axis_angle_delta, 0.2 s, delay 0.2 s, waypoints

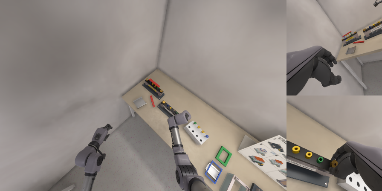R 467 -345 105, 0 1 -100, 55 -83 -1, 19, tips 15 33 124, 22 65 125, 5 69 125, -12 41 58, -27 38 53. L 324 256 209, 33 -9 -94, -91 24 -34, 38, tips 15 -20 125, 23 -73 125, 5 -73 125, -11 -40 66, -27 -37 59. Base. Head 0 62. Camera 225 0 968, 47 0 -88, 0 -100 0

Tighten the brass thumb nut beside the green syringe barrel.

right position: -0.1 -0.5 0.1; rotation: -0.01 0.01 -1.00 52.8; gripper: 0.5; thumb: 0.1 1.8 -0.7; index: -0.1 -1.2 -0.4; middle: 0.0 -0.8 -0.3; ring: 0.0 0.1 -0.1; little: 0.0 0.0 -0.1
left position: -0.1 -0.1 0.0; rotation: -0.02 0.33 -0.94 0.8; gripper: 3.8; thumb: 0.0 0.0 0.0; index: 0.0 0.0 0.0; middle: 0.0 -0.1 0.0; ring: 0.0 0.0 0.0; little: 0.0 0.0 0.0
base: 0.0 0.0 0.0
